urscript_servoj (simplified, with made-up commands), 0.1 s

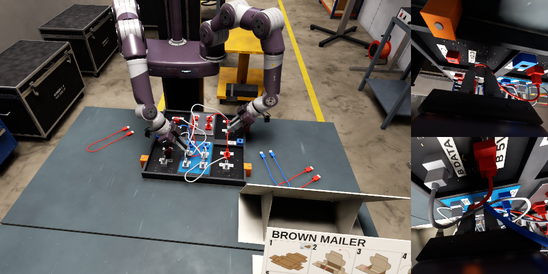R joints -21 47 38 64 66 35 -124, 482 102 85, 2 57 -82, -100 3 0, 23. L joints 43 49 25 98 -141 -46 8, 315 290 76, -1 -64 -77, 100 -2 0, 23. Torso joints 771. Base. Camera 1186 245 837, -72 -6 -69, -8 100 0
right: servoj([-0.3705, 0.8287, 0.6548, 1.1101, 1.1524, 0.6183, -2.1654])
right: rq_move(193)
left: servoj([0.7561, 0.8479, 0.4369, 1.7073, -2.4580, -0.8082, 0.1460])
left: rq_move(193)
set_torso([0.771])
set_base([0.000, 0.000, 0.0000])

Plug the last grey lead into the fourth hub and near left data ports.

right: servoj([-0.3770, 0.8503, 0.6497, 1.1021, 1.1410, 0.6051, -2.1515])
right: rq_move(219)
left: servoj([0.7518, 0.8494, 0.4389, 1.7073, -2.4551, -0.8015, 0.1469])
left: rq_move(255)
set_torso([0.770])
set_base([0.000, 0.000, -0.0002])
